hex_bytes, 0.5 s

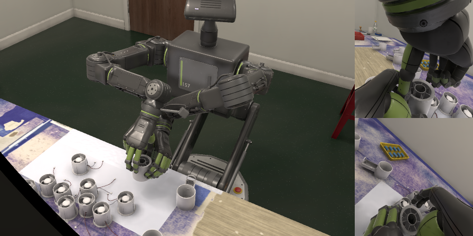R -94 798 844, -6 100 -4, -49 -7 -87, 70, tips 15 5 124, 24 89 125, 6 89 125, -10 40 66, -21 39 60. L -91 834 846, -60 59 -54, -58 16 80, 52, tips 17 -12 125, 20 -80 126, 4 -78 126, -13 -71 121, -28 -68 109. Camera 941, 1 60 80, 100 -2 0

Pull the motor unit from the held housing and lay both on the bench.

8008008008008008006EE80086480080078C8007FF78D8008008008008008008008008008008008008009E6800800800800800800800800800800800800800800800
